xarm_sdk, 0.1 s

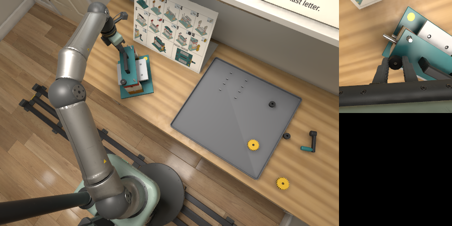R 561 404 139, -1 0 -100, -24 -97 0, 25. Base. Camera 266 -207 958, 17 27 -95, 54 -83 -14
arm.set_servo_cartesian([561.2, 404.5, 139.2, 180.0, 0.4, -13.8])
arm.set_gripper_position(197)
base.move(0.0, 0.0, 0.0)

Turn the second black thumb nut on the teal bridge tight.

arm.set_servo_cartesian([563.4, 404.1, 138.2, 179.6, 0.0, -41.8])
arm.set_gripper_position(121)
